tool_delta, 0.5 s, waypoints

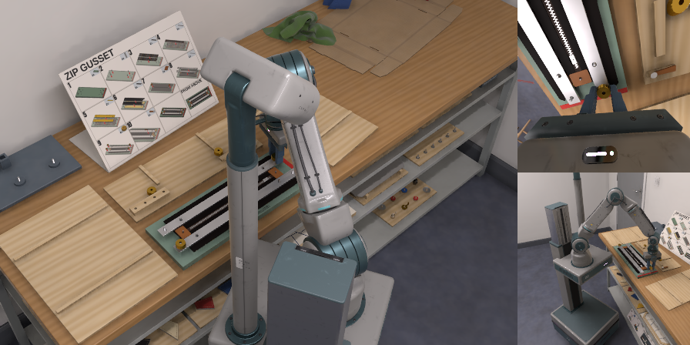R 52 1333 1347, 1 100 1, -48 0 88, 25. Base. Camera 1379, 0 72 69, 100 0 0

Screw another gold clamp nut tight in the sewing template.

R503500500500501629490 B500500500
